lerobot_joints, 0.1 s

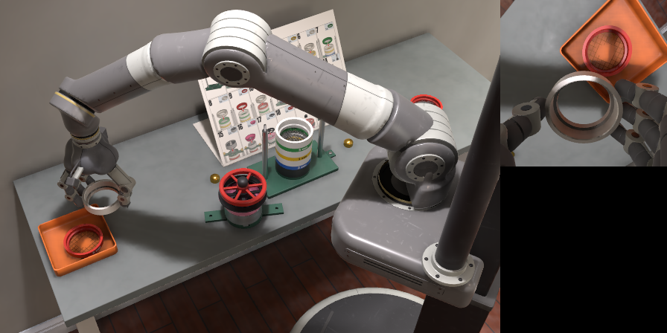R joints -27 52 -16 76 -1 63 -20, 695 202 130, 1 0 -100, 98 18 1, 85, tips 0 -55 176, 30 45 178, 0 53 178, -30 45 178. Torso joints 772. Base. Camera -72 879 1235, 33 -60 -73, -88 -47 -2
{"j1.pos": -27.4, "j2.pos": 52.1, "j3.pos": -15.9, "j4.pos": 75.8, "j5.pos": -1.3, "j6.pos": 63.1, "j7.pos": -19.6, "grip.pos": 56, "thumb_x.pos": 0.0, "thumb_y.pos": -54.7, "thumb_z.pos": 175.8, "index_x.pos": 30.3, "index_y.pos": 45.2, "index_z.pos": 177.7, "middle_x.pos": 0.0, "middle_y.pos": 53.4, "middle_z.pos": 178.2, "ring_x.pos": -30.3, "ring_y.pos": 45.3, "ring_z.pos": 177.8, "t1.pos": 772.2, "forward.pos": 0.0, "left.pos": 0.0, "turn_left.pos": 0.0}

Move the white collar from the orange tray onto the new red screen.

{"j1.pos": -24.3, "j2.pos": 45.6, "j3.pos": -16.0, "j4.pos": 85.4, "j5.pos": -1.2, "j6.pos": 59.7, "j7.pos": -23.1, "grip.pos": 46, "thumb_x.pos": 0.0, "thumb_y.pos": -39.4, "thumb_z.pos": 174.0, "index_x.pos": 30.3, "index_y.pos": 38.0, "index_z.pos": 177.0, "middle_x.pos": 0.0, "middle_y.pos": 40.8, "middle_z.pos": 177.8, "ring_x.pos": -30.3, "ring_y.pos": 38.2, "ring_z.pos": 177.1, "t1.pos": 772.2, "forward.pos": 0.0, "left.pos": 0.0, "turn_left.pos": 0.0}
